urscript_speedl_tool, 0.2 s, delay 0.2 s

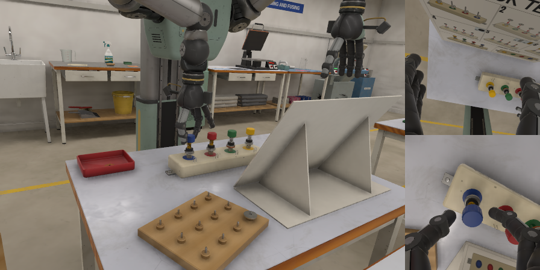R -18 249 771, 0 100 0, 45 0 89, 44, tips 0 -32 145, 23 104 128, 0 30 147, -23 104 128. L 379 45 799, 0 100 0, -76 0 -65, 126, tips 0 76 145, 23 -74 147, 0 -74 147, -23 -74 147. Base. Camera 357, 2 30 95, 100 -7 0

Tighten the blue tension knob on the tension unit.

speedl(in_tool([0.001, -0.001, 0.000, -0.01, 0.01, -2.04]), a=5) # right
rq_move(168) # right
set_thumb([0.000, 0.000, 0.000]) # right
set_index([0.000, 0.000, 0.000]) # right
set_middle([0.000, 0.000, 0.000]) # right
set_ring([0.000, 0.000, 0.000]) # right
speedl(in_tool([0.000, 0.000, 0.000, 0.00, 0.00, 0.00]), a=5) # left
rq_move(0) # left
set_thumb([0.000, 0.000, 0.000]) # left
set_index([0.000, 0.000, 0.000]) # left
set_middle([0.000, 0.000, 0.000]) # left
set_ring([0.000, 0.000, 0.000]) # left
set_base([0.000, 0.000, 0.00])
